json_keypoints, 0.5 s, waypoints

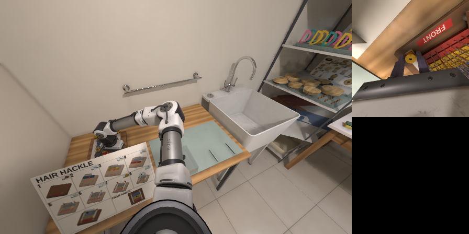R 697 263 824, 0 0 -100, 23 97 0, 31. Base. Camera 253 -15 1473, 74 -14 -66, -18 -98 0
{"arm": {"points": [697.0, 262.3, 943.6, 690.8, 237.7, 823.5, 702.8, 287.4, 823.6]}, "base": [0.0, 0.0, 0.000]}

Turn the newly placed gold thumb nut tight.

{"arm": {"points": [696.6, 262.4, 943.9, 697.0, 252.6, 823.9, 697.1, 272.8, 823.9]}, "base": [0.1, 0.0, 0.000]}
